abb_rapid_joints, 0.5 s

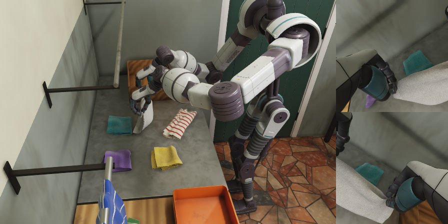R joints 31 13 -23 111 3 -93 28, 671 -103 980, 4 0 -100, 100 -6 4, 0, tips 22 44 154, 32 64 155, 6 64 154. L joints 87 42 -99 108 39 -66 79, 695 103 986, 3 0 -100, -100 1 -3, 1, tips 23 -50 151, 30 -72 154, 6 -71 154. Torso joints 566. Base. Camera 666 1351 1913, -7 -79 -60, -100 10 -1
T_ROB_R: MoveAbsJ [30.8,12.8,-22.6,111.5,3.4,-93.1,28.0], vmax, fine, tool0;
T_ROB_R: g_MoveTo 0.0;
T_ROB_R: Set_thumb [22.2,44.4,153.6];
T_ROB_R: Set_index [31.6,63.8,154.8];
T_ROB_R: Set_middle [6.4,63.8,153.9];
T_ROB_L: MoveAbsJ [87.3,42.3,-98.8,107.8,39.0,-66.1,79.1], vmax, fine, tool0;
T_ROB_L: g_MoveTo 0.7;
T_ROB_L: Set_thumb [23.4,-50.4,150.7];
T_ROB_L: Set_index [29.7,-71.9,153.6];
T_ROB_L: Set_middle [6.3,-71.2,153.7];
Set_torso [566.2];
Set_base [0.0,0.0,0.0];

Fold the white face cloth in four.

T_ROB_R: MoveAbsJ [35.8,12.6,-21.7,108.6,6.1,-93.4,25.2], vmax, fine, tool0;
T_ROB_R: Set_thumb [24.2,68.4,145.0];
T_ROB_R: Set_index [28.8,49.5,149.0];
T_ROB_R: Set_middle [6.7,58.0,151.0];
T_ROB_L: MoveAbsJ [89.5,41.5,-96.9,106.5,41.3,-67.5,77.8], vmax, fine, tool0;
T_ROB_L: g_MoveTo 0.0;
T_ROB_L: Set_thumb [24.0,-63.4,145.7];
T_ROB_L: Set_index [29.1,-62.1,150.3];
T_ROB_L: Set_middle [6.6,-66.0,151.4];
Set_base [0.1,0.0,0.0];
